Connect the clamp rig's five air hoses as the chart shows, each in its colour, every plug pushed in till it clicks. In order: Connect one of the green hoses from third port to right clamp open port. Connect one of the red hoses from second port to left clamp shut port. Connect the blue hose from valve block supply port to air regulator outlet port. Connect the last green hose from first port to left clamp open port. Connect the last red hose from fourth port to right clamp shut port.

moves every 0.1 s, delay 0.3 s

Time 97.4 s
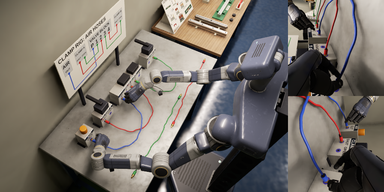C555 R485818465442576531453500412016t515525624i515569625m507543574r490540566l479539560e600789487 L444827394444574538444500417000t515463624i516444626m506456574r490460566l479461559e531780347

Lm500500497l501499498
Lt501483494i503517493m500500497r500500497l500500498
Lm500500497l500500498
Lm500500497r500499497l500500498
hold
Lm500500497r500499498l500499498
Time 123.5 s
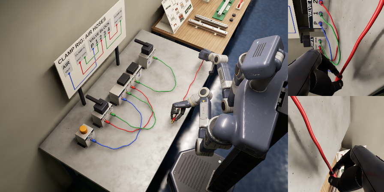C555 R618824563529571565409500541003t516534625i516559626m506545563r490543556l478542551e639808449 L555824435467571437589500454002t515465624i515440626m506455563r490458556l478459551e590806380

R463485492499480500500t500510497i501490496 L482485529500521500500t501487496i502512496
R462492488499480500500t501511497i501489496 L483492534500522500500t502485495i503514495
R460497485499479500500t502513496i502487496 L484497537501523499500t502484494i503516494
R459500484499479500500t502515495i502486495 L485499537501523499500t503482494i503518494
R460500484499480500500t503517494i503484494 L485500537501522500500t503480493i502519493
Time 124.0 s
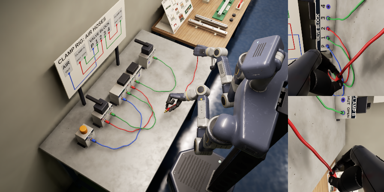C555 R602815562507571570400501509003t515534625i516559626m506545563r490543556l478542551e641808459 L546815448449571451568499427002t515465624i516440626m506455563r490457556l478459551e589806381

R460499484500480501500t503518493i503482493 L485501537501522499500
R460499485500479501500t503520493i504481492 L484501537501523499500
R460500485499479500500 L484500537502523499500
R460500485499479500500 L484500537502522499500
R460500485499479500500i500481492 L484501537501522499500
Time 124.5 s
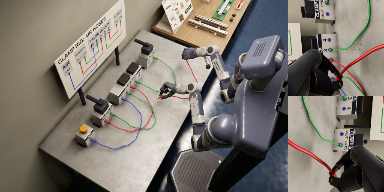C555 R578815554480572567405501470002t515535624i516559626m506545563r490543556l478542551e641807466 L536815471435572476532498405002t514464624i516440626m506455563r490457556l478459551e586805386

R461500485499480500500 L484501537501523499500
R460500485499480500500t505517495i500484494 L483501537501523499500e485489520
R460501487500479501500t506519493i502482493 L482503536501523499500
R460506491500479501500t505518494i502484494 L480507534501522498500
R461511495499481500500t504519493i502482493e481479533 L478511531501521498500
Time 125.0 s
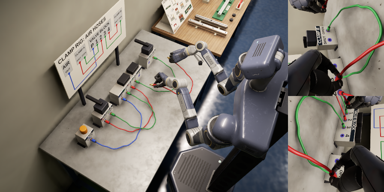C555 R554816546456573552424501435002t514534624i517558626m506545563r490543556l478542551e638804480 L527815493432573506490498401002t515464624i516440626m506455563r490457556l478459551e579801393

R466515500499486500500t503520493i502481493 L478516525501516499500
R474517504500492501500 L480518518501511499500
R483515504 L486517510
R491511504501499500500 L490513504
R496505502t503517494i503484494 L496507501
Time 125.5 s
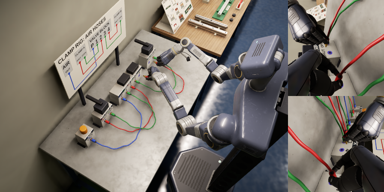C555 R532822543441574534449500414002t516535625i516558626m506545563r490543556l478542551e629794497 L515822511439574529456499410001t515464624i516440626m506455563r490457556l478459551e567792404

Rt502511496i502489496l500500499 Lt503486495i503514495
Rt502509497i502491497 Lt502491497i501509497
R501500498i501491497
Rt501510497
Rl501500501
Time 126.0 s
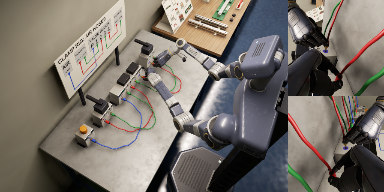C555 R528826545441573533451500413002t516534625i516559626m506545563r490543556l478542551e624791500 L511827514441574531453499412002t515464624i516440626m506455563r490457556l478459551e563788408

hold
hold
hold
R498498500499499499500 L498499501
R495498502 L496498502500500499500
R494498502500499499500 L495498502
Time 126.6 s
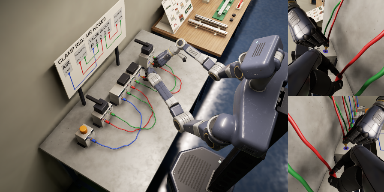C555 R528827544441573533451500413003t516534625i516559626m506545563r490543556l478542551e624791499 L511827514441574531453500412002t515465624i515440626m506455563r490457556l478459551e563788407

R496498501 L496499501
R497498501 L497499501
R497498500 L497498500
R498498500
Rt501512496i502489496 Lt501489497i502510497
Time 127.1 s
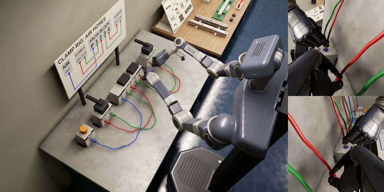C555 R526826546441575532452500412003t516534625i516559626m506545563r490543556l478542551e621788502 L509827515442575531453500412002t515465624i515440626m506455563r490457556l478459551e561785409

Rt500514496i502487496 Lt501490497i501509497
Rt501516495i503485495 Lt501489497i502510497
Rt501518494i503482494 L499499499t501486496i502513496
R498499500t501520493i503480492 L498499500t501484495i502515495
R496500500 L497499500t502483494i503517494
